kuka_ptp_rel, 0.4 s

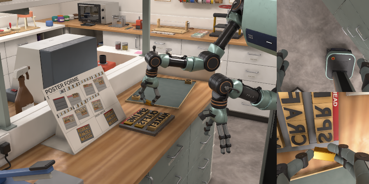R joints 29 0 73 -6 -99 48, 582 -260 72, 5 -10 -99, 65 -75 11, 30, tips 0 -25 145, 12 17 145, -12 28 147. L joints 17 8 97 8 -114 91, 498 281 106, 0 0 -100, 0 -100 0, 126, tips 0 75 145, 12 -74 147, -12 -74 147. Torso joints 846. Base. Camera 1150 1303 760, -29 -89 -36, -95 31 0

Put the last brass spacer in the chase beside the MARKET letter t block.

R: PTP_REL {A1 -0.16, A2 0.27, A3 0.24, A4 0.35, A5 -0.04, A6 -0.06}
R: GRIP(15.5)
R: SET_index({index_x 0.0, index_y 1.2, index_z 0.5})
R: SET_middle({middle_x 0.0, middle_y 1.3, middle_z 0.1})
L: PTP_REL {A1 -0.07, A2 -0.31, A3 0.30, A4 -0.41, A5 -0.19, A6 -0.04}
SET_base({forward 23.8, left 55.3, turn_left 10.56})
